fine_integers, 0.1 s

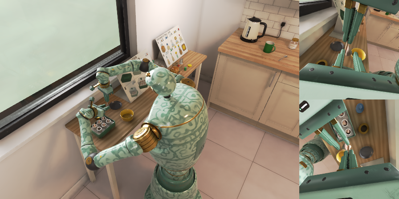R 547 13 1011, 1 1 -100, 97 -24 1, 4. L 535 44 975, 3 -92 -40, -100 -2 -1, 26. Base. Camera -282 815 1983, 39 -64 -66, -85 -52 0
54674,1292,101101,24705,19384,207,385,53454,4449,97541,15261,-14988,10056,2633,0,0,0

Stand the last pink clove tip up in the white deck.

54696,1303,101076,24708,19388,208,20,53473,3675,97427,15269,-14978,10065,2633,0,1,0
